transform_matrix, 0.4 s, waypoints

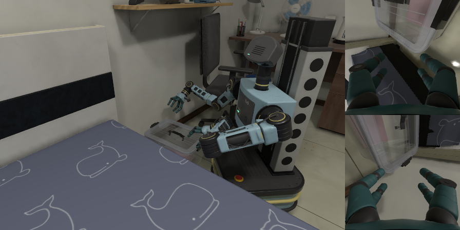R 432 -569 82, 66 45 -60, 48 36 80, 70, tips 18 -43 131, 19 43 131, -19 43 131, -19 -43 131. L 336 -127 83, 71 -28 -65, -58 28 -76, 70, tips 18 43 131, 19 -43 131, -19 -43 131, -19 43 131. Camera 546 945 833, -6 -88 -47, -100 7 0
right matrix: -0.576 0.480 0.661 0.432 0.817 0.355 0.454 -0.569 -0.017 0.802 -0.597 0.082; gripper: 0.070; thumb: 0.018 -0.043 0.131; index: 0.019 0.043 0.131; middle: -0.019 0.043 0.131; ring: -0.019 -0.043 0.131
left matrix: -0.395 -0.581 0.711 0.336 -0.918 0.285 -0.278 -0.127 -0.041 -0.762 -0.646 0.083; gripper: 0.070; thumb: 0.018 0.043 0.131; index: 0.019 -0.043 0.131; middle: -0.019 -0.043 0.131; ring: -0.019 0.043 0.131

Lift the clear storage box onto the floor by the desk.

right matrix: -0.578 0.480 0.660 0.432 0.816 0.356 0.456 -0.569 -0.016 0.802 -0.597 0.082; thumb: 0.018 -0.044 0.131
left matrix: -0.395 -0.581 0.711 0.336 -0.918 0.284 -0.277 -0.125 -0.041 -0.762 -0.646 0.082; gripper: 0.071; ring: -0.019 0.043 0.132
